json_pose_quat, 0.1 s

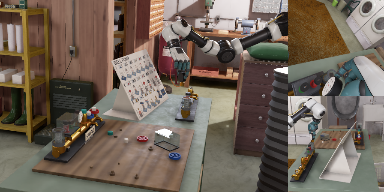R 472 -410 1081, -1 1 -100, 22 98 1, 27, tips 17 19 125, 16 76 126, 6 45 62, -10 43 56, -22 42 51. Base. Camera 1741 836 1482, -61 -74 -28, -78 63 4
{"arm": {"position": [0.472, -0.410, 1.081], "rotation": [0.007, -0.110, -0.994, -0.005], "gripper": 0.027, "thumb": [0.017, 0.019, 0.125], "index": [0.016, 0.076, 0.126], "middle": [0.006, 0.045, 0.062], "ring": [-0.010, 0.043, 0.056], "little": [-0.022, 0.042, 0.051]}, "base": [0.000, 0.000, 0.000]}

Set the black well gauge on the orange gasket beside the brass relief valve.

{"arm": {"position": [0.477, -0.433, 1.074], "rotation": [0.002, -0.120, -0.993, -0.009], "gripper": 0.011, "thumb": [0.019, 0.043, 0.119], "index": [0.018, 0.051, 0.119], "middle": [0.007, 0.044, 0.063], "ring": [-0.011, 0.043, 0.056], "little": [-0.021, 0.041, 0.052]}, "base": [-0.032, -0.017, 0.015]}
